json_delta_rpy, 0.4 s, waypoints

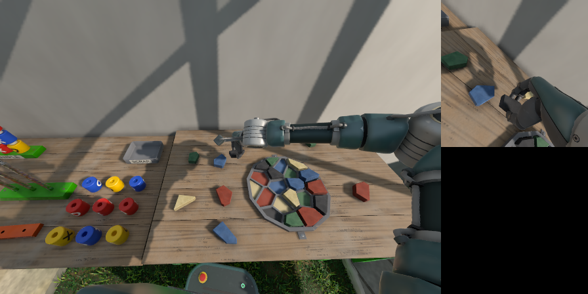R 538 2 75, 0 -1 -100, 96 30 -1, 26, tips 15 26 124, 24 66 125, 6 68 125, -10 42 56, -22 41 51. Base. Camera 132 9 551, 66 10 -74, 15 -99 0

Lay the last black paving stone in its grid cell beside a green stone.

{"arm": {"position": {"x": -55.4, "y": -39.2, "z": -0.4}, "rotation": {"roll": 0.4, "pitch": 0.5, "yaw": 36.3}, "grip": 0.12, "thumb": {"thumb_x": 2.0, "thumb_y": 22.5, "thumb_z": -7.0}, "index": {"index_x": -2.1, "index_y": -12.0, "index_z": -3.0}, "middle": {"middle_x": -0.3, "middle_y": -11.4, "middle_z": -3.9}, "ring": {"ring_x": -0.5, "ring_y": 0.9, "ring_z": -0.4}, "little": {"little_x": 0.5, "little_y": -0.4, "little_z": 0.3}}}
